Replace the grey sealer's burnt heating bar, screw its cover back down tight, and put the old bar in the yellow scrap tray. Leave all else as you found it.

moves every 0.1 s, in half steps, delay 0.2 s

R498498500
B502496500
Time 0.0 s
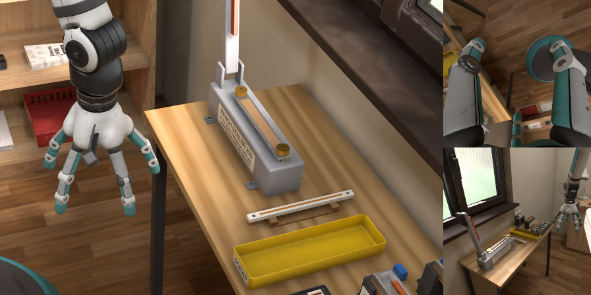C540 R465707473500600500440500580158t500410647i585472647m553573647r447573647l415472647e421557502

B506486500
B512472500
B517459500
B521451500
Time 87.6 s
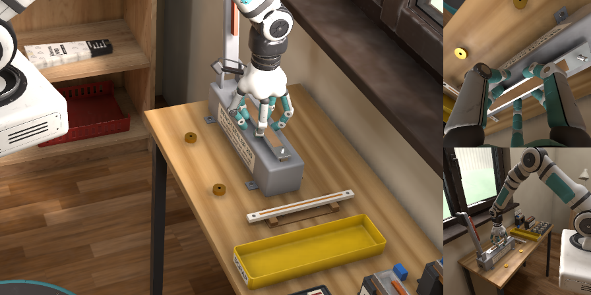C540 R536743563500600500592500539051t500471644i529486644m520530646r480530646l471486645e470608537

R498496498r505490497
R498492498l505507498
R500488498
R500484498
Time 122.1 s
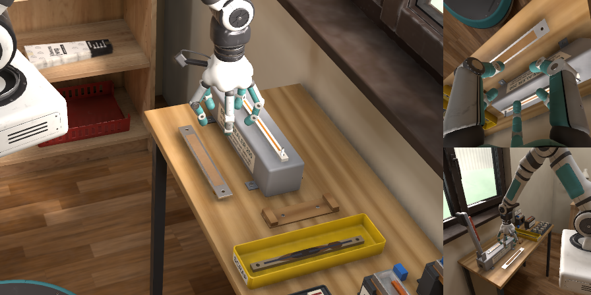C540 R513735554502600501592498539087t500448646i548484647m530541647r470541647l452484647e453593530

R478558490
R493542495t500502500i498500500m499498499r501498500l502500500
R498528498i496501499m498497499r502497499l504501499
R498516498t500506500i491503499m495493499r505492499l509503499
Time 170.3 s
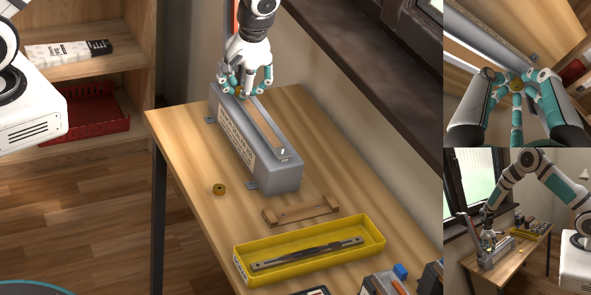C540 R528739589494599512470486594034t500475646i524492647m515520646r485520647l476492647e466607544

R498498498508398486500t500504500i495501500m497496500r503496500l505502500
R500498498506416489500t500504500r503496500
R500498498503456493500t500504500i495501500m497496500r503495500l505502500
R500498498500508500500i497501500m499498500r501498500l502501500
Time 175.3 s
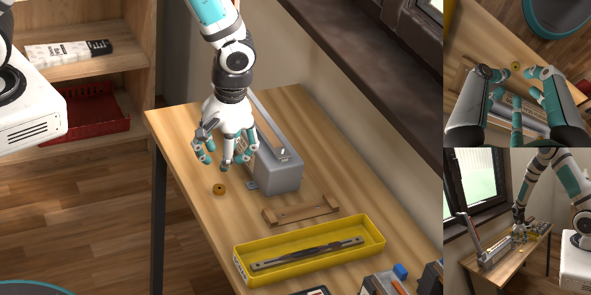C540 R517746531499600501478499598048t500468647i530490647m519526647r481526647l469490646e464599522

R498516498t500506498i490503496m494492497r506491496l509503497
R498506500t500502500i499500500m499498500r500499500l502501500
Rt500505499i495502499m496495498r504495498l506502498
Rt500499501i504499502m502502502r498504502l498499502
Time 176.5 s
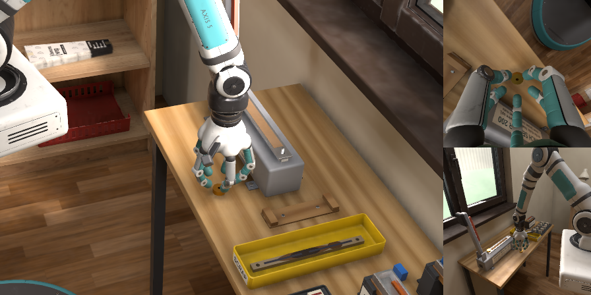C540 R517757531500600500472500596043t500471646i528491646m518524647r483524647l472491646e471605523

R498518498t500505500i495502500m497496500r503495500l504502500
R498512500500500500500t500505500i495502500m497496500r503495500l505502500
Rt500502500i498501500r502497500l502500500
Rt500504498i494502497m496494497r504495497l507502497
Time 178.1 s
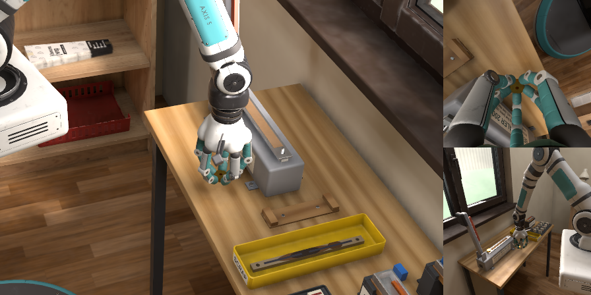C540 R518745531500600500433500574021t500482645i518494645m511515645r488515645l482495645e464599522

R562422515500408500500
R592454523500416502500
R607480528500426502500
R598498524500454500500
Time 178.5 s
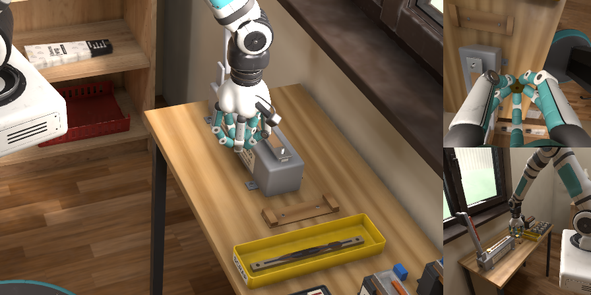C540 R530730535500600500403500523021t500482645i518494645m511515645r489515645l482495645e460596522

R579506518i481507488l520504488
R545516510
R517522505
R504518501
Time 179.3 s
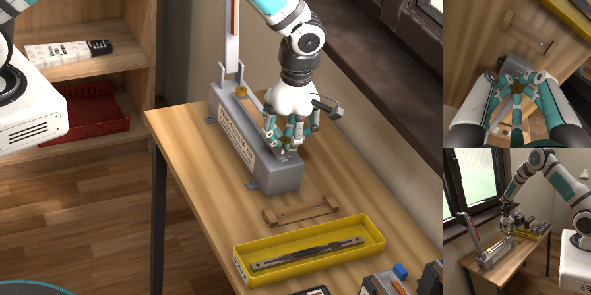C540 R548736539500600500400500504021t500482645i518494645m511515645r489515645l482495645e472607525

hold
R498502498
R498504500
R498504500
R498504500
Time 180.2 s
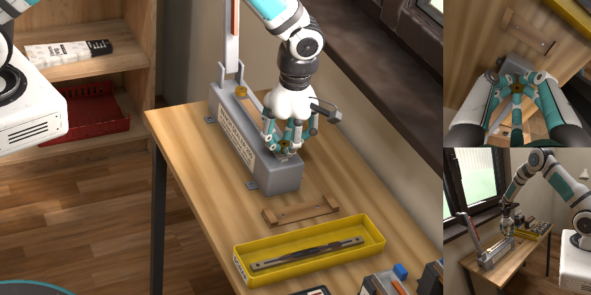C540 R548738539500600500400500504021t500482645i518494645m511515645r489515645l482495645e473608525

hold
hold
R498498498500542500500
R498498498500586500500
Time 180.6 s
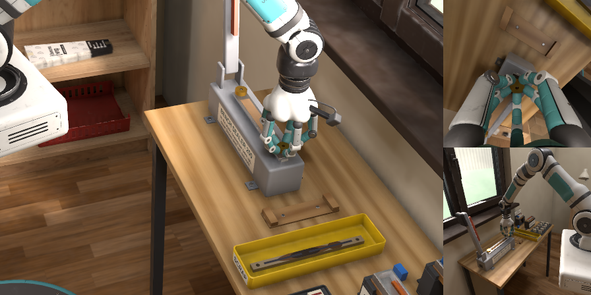C540 R548739539500600500400500504021t500482645i518494645m511515645r488515645l482494645e474608525

R500498500500602500500
R500498500500602500500
R498498498500602500500
R498498498500602500500
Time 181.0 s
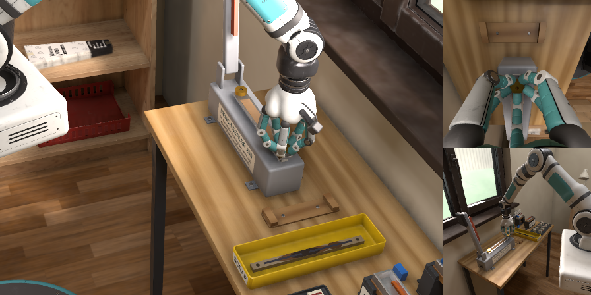C540 R548739539500600500426500567021t500482645i518494645m511515645r489515645l482495645e474608525

R500498500500602500500
R500498500500604500500
R500498498500604500500
R500498498500602500500
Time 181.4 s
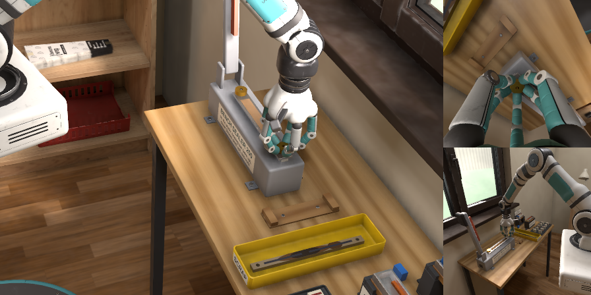C540 R548739539500600500495500600021t500482645i518494645m511515645r489515645l483495645e474608525

R500498500500602500500
R500498500500604500500i481509488l520503488
R500498498500604500500
R500498498500602500500
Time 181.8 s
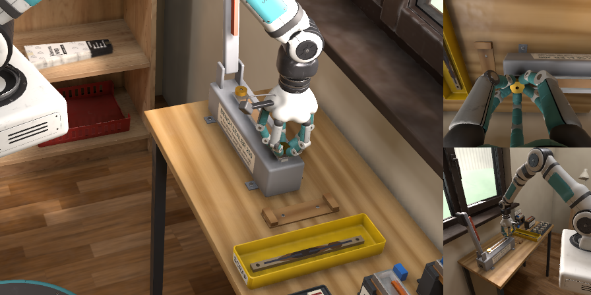C540 R548739539500600500567500575021t500482645i518494645m511515645r489515645l483495645e474608525

R500498498500602500500
R500498498500604500500
R500498498500604500500
R500498498500602498500
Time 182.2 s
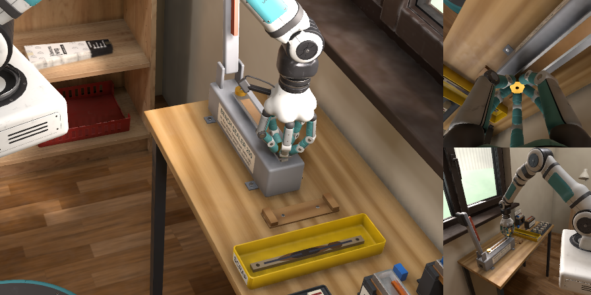C540 R548739539499600500600501506021t500482645i518494645m511515645r489515645l483495645e474608525

R500498498500602498500
R500498498500602500500
R500498498500604500500
R500498498500604500500
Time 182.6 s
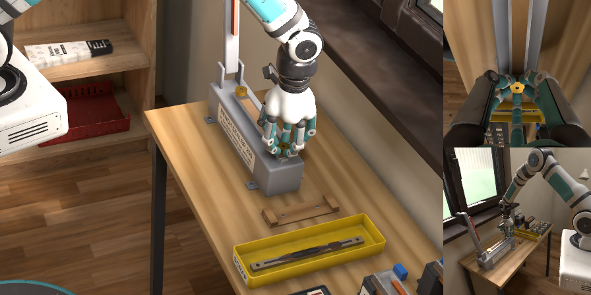C540 R548739539500600500576500434021t500482645i518494645m511514645r489515645l483495645e474608525

R500498498500602500500
R500498498500602500500
R500498498500604500500
R500498498500604498500
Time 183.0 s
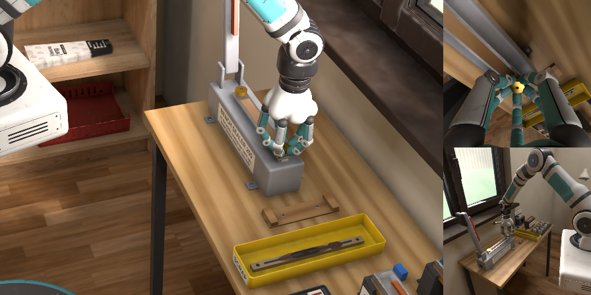C540 R548739540500600500507500400021t500482645i518494645m511515645r489515645l482494645e474608525

R500498498500602498500
R500498498500602500500t500511494i485506491m490488492r510489492l516502491
R500498498500604500500t500504499i495502498m497496498r504496498l506501498
R500498498500596500500t500499500i501500500m501500500r499500500l499500500
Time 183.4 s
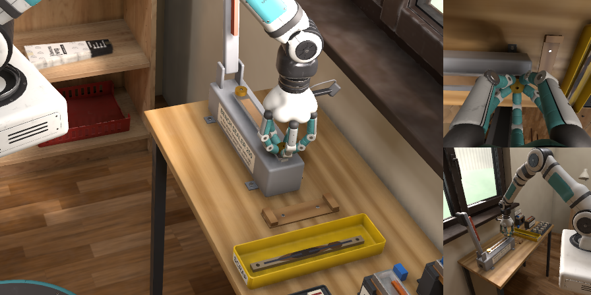C540 R548739540500600500435500424021t500482645i518495645m511515645r489515646l482494645e474608525

R498498498500560500500
R498500498500514500500t500499499m500500499r500500499
R498500498500458500500i501500499m500501499r500500499l500499499
R498500500500416500500t500498500i502499500m501502500r499502500l498498500
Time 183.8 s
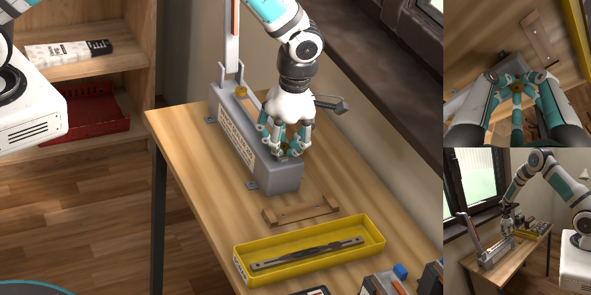C540 R548739539500600500409500459025t500480646i520494646m512516646r487517646l480495646e474608525

R498498500500398500500t500498500i503499500m502502500r499502500
R498498498500394500500t500498500i501499500m501501500
R500498498500396500500
R500498498500396500500t500499500i501500500m501501500r500501500l499500500
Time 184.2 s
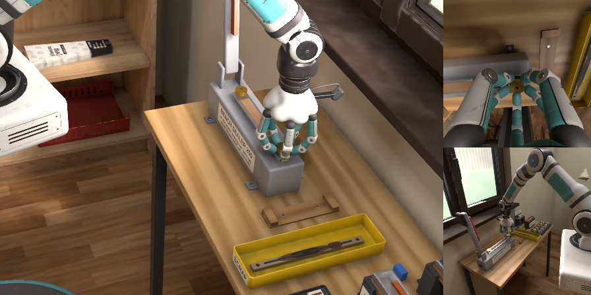C540 R548739539500600500457500410029t500478646i522493646m513518645r486518646l478493646e474608525

R498498500500394500500t500498501i501500501m501502501
R498498500502394500500i502499501r500501501l499500501
R498498498502396500500r499501501
R498498498500396500500l499500500
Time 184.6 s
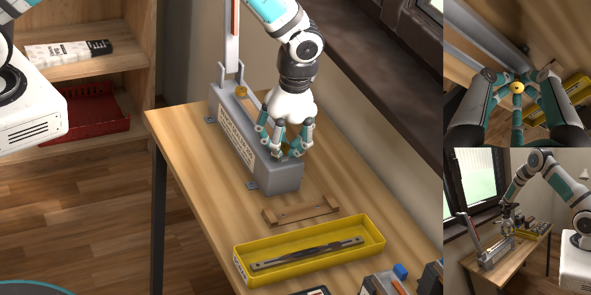C540 R548739540500600500535500406032t500476646i523493646m514519646r486519646l477493646e474608525

R498498500500396500500
R500498500500396500500
R500500498500394500500
R498500498500394500500
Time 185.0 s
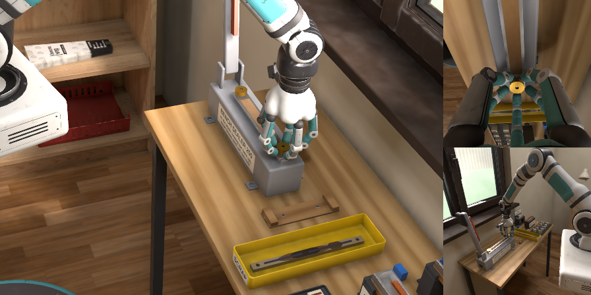C540 R548739539500600500591500458033t500476647i524492646m514519646r485520647l477493646e474608525

R498498498500396500500
R498498500500396500500
R498498500500396500500
R498498500500396500500
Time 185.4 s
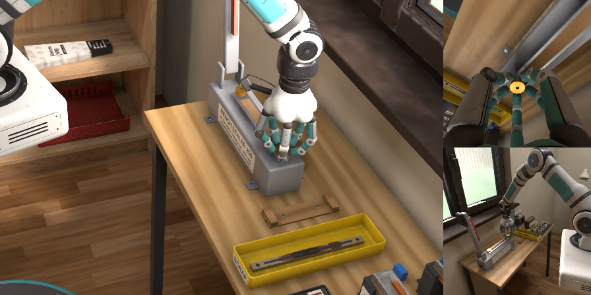C540 R548739539500600500593500536033t500476647i524492646m514519646r485520647l477493646e474608525

R500498498500394500500
R500498498500394500500
R498498498500396500500
R498498500500396500500
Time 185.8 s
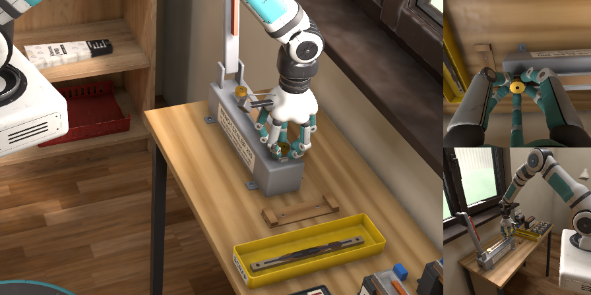C540 R548739539500600500539500592033t500476647i524492646m514519646r485520647l477493646e474608525

R498498500502396500500
R498498498502396500500
R498498498500394500500
R498498500500394498500
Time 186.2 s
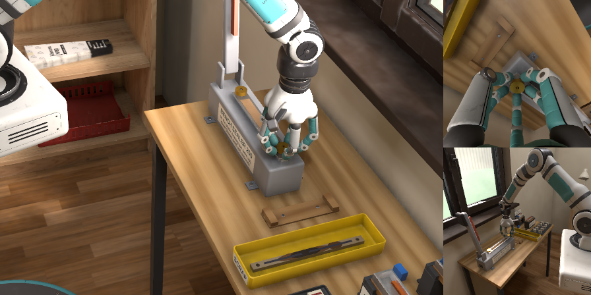C540 R548739539500600501462499593033t500476647i524492646m514519646r485520647l477493646e474608525

R498498500500396498500t500501500r501499500
R500498498500396500500t500504500i497501500m498497500r503496500l503501500
R500498498500396500500t500505500i496501500l504501500
R498500498500422500500t500505500m497496500r503495500
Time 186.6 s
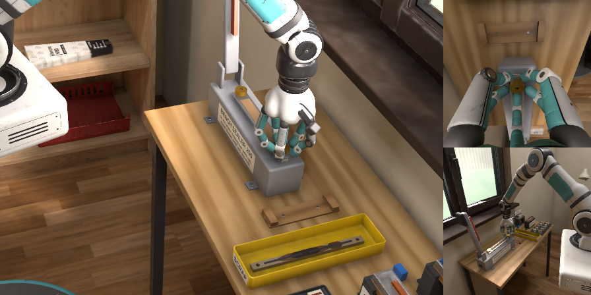C540 R548739539500600500407500537031t500477647i523492646m514519646r486519647l477493646e474608525

R498498498500464500500t500504500i496502500m497496500r501499499l504501500
Rt500500499i496502500m499499500l504501500
Rt500507496i493503496m496493496r507492495l507502496
Rt500513493i486505491m491486490r512484490l515505491
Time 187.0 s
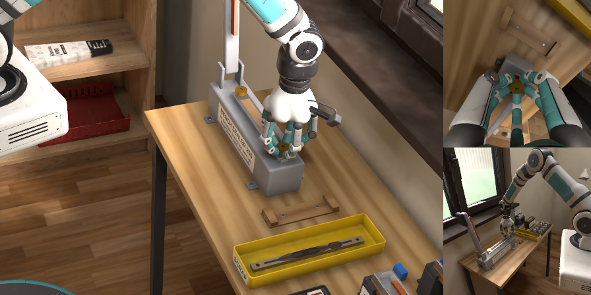C540 R548739539500600500400500502025t500480647i519494647m511517647r487517647l481494647e474608525

R498498500500528500500t500517491i481506487m488481486r515480486l520507487
R498498500500572500500r513481487
R498496500500598500500m488483488l519505488
R500496498500604500500i483508489m487484488r510480488
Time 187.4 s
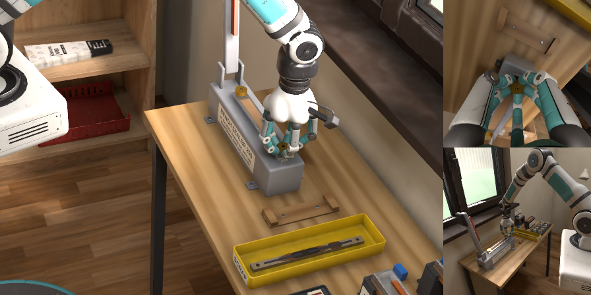C540 R548740539500600500404500528021t500482646i516493645m512514645r491516646l482495645e474608525

R500496498500604500500i483509489
R500496500500604498500r509479487l519503489
R500496500500606500500
R500496500500606500500
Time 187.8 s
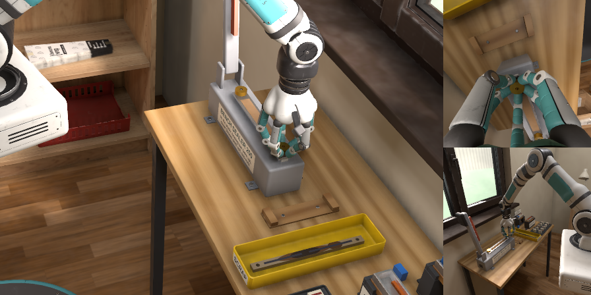C540 R548740539500600500452500588021t500482646i517494645m511515646r490516646l482495645e474608525

R500496500500604500500
R500496500500604500500
R500496498500606500500
R500496498500606500500i484509489r509479487
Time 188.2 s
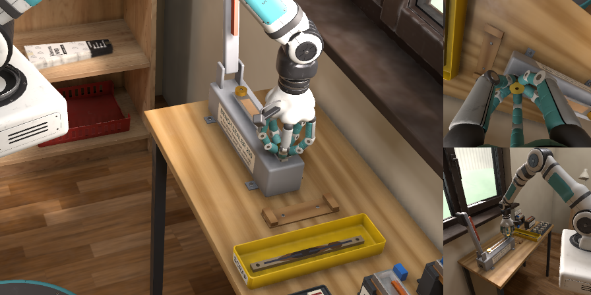C540 R548740539500600500529500596021t500481646i517494645m511515646r490516646l483495645e474608525

R500496498500604500500
R500496498500604500500
R500496498500606500500
R500496498500606500500
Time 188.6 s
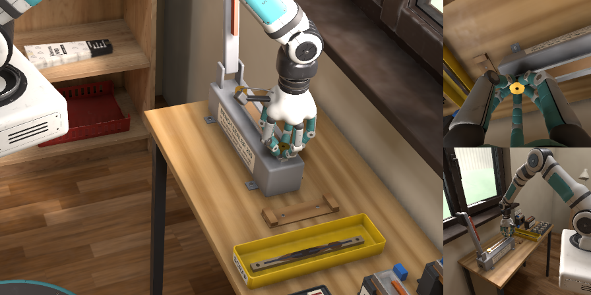C540 R548740540500600500589500546021t500481646i517495645m511515646r489515646l483494645e474608525

R500496498500604500500
R500496498500604500500
R500496498500606500500
R500496498500606500500i483507490m490482488r510480487l518507489
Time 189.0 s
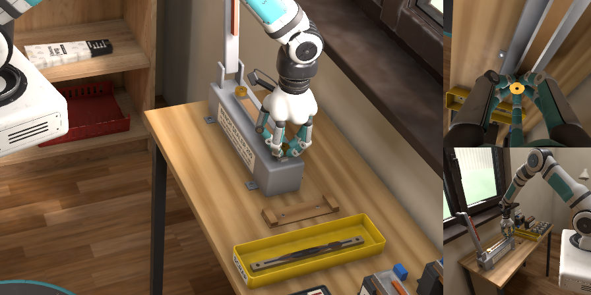C540 R548740540500600500595500469021t500481646i517495645m510516645r488515646l483493645e474608525

R500496498500604500500
R500496498500604498500
R498496498500606498500
R498496498500606500500
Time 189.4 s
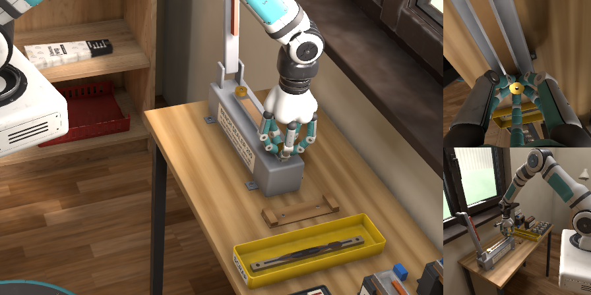C540 R548740540500600500544500410021t500481646i517495645m510515645r488515646l483493646e474608525

R498498498500604500500
R498498498500604500500i484506490m491481488l518508488
R498496498500606500500
R498496498500606500500t500510495i490504494m494488493r506488493l511505493
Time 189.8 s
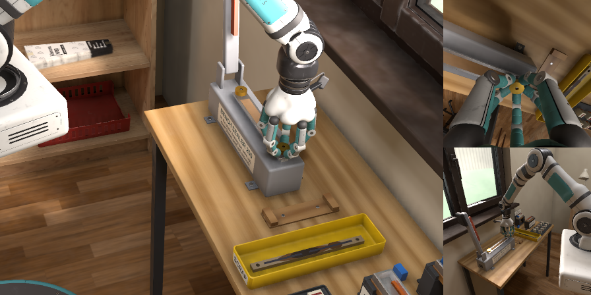C540 R548740539500600500467500406021t500481646i517495645m510515645r488515646l483494645e474608525

R498498498500604500500t500502499i498501499m498498499r501497499l502500499
R498498498500592500500t500499500i501501500m500501500r499500500l500499500
R498498500500552500500i501501500r499500500l500499500
R498498500500502500500t500500499i501501500m500501500l500499500
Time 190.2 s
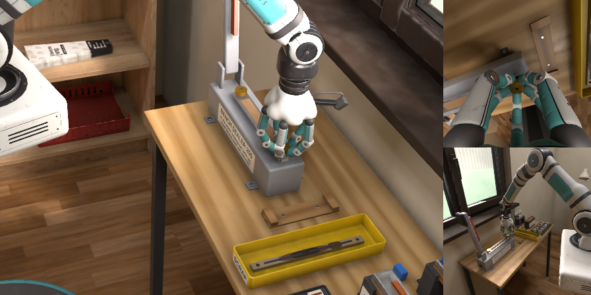C540 R548740539500600501411500455024t500480647i518494646m511516646r488516647l481493646e474608525

R498498500500448500500t500499499r499500499l500499499
R498498500500412498500t500497499i503499499m502503499r498502499l497499499
R500498498500398498500t500497500i503499499
R500498498500394500500i503499499l497500500
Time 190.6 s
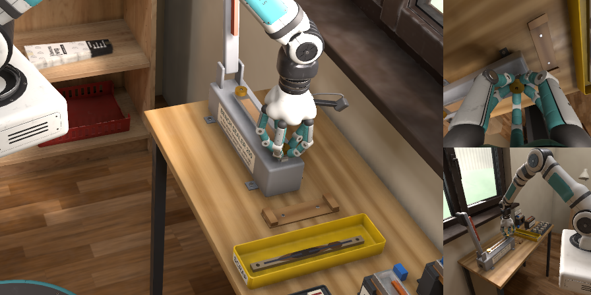C540 R548740539500600500428500431027t500478646i520495646m511518646r487517646l480492646e474608525

R498498498500394500500i502499500r499502500l499500500
R498498500500396500500i501499501m501500501l499500501
R498498500500396500500i501499501m501500501
R500498500500396500500t500499500i501499501m501500501
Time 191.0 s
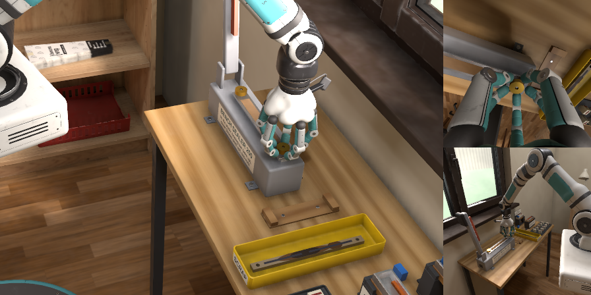C540 R548740539500600500499500400032t500476646i523493645m513520645r485519646l478492645e474608525

R498498498500396500500r500501501
R498498498500394500500
R498498498500394500500l499500500
R500498500500396500500
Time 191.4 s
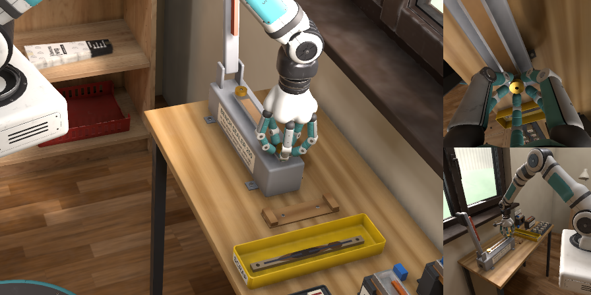C540 R548740539500600500571500430034t500475646i523493646m514520646r485520647l477492646e474608525

R500498500500396500500
R498498498500396500500
R498498498500396500500
R498498498500394500500
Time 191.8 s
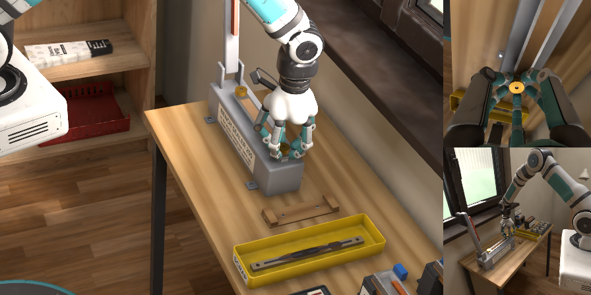C540 R548740539500600500600500501034t500475646i523492646m514520646r485520647l476492646e474608525

R498498500500394500500
R498498500500396500500
R500498500500396500500
R500498498500396500500
